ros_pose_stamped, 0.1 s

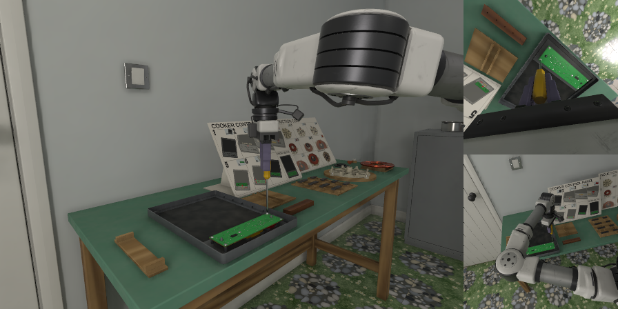R 695 -67 159, -1 0 -100, -42 91 0, 19. Base. Camera 529 595 299, 36 -92 -16, -93 -37 -2
pose: {position: {x: 0.6952, y: -0.0672, z: 0.1592}, orientation: {x: 0.214, y: -0.977, z: 0.002, w: 0.003}}
gripper: {position: 0.0187}
base: {forward: 0.0000, left: 0.0000, turn_left: 0.000}

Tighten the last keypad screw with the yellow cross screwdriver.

pose: {position: {x: 0.6957, y: -0.0694, z: 0.1562}, orientation: {x: -0.064, y: -0.998, z: 0.001, w: 0.004}}
gripper: {position: 0.0093}
base: {forward: -0.0001, left: 0.0002, turn_left: 0.000}
